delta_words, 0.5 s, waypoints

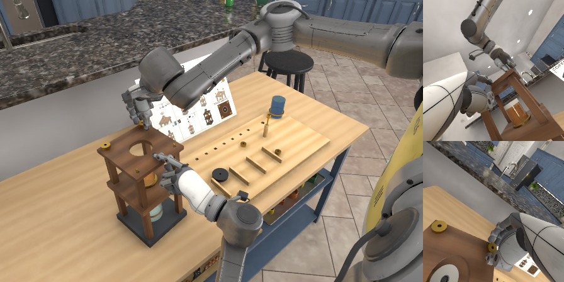R -181 514 674, 1 100 0, -61 0 79, 23, tips 15 31 133, 26 71 135, 6 71 134, -11 45 62. L -106 585 524, -75 49 45, 42 87 -24, 0, tips 27 -85 102, 31 -119 131, 5 -44 70, -11 -40 63. Base. Camera 836, 2 65 76, 100 -2 0

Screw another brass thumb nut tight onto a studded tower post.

R left 2 up 1 away 3 tipnear 1 ccw 62 close 4t500501501i500497500m500498501r500499509 L left 1 down 5 tipnear 1 tipright 1t500500500i498520505m500500499r500500500 B500500500
